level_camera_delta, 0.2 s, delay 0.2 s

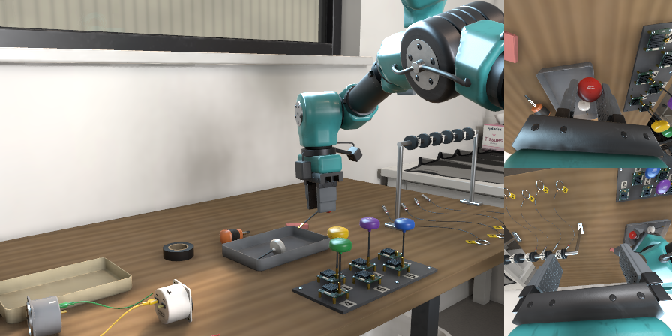R 347 29 1062, 0 100 0, -73 0 -68, 94. L 140 262 1014, 5 100 -6, 38 -8 -92, 33. Camera 357, 0 18 98, 100 1 0

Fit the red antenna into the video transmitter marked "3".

R500500500 L537481475502520469467
